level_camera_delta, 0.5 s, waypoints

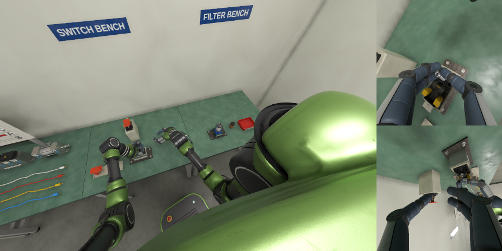R -211 752 437, -80 58 16, -20 -1 -98, 30, tips 0 -24 145, 12 23 147, -12 23 147. L -328 806 380, 17 78 60, 65 36 -66, 0, tips 0 9 145, 12 -5 145, -12 -10 147. Base. Camera 1732, 0 82 57, 100 0 0

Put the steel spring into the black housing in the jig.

R500500499500500500501t500500500i500500500m500500500 L500506500500500500500t500496498i500500500m500506498 B500500500
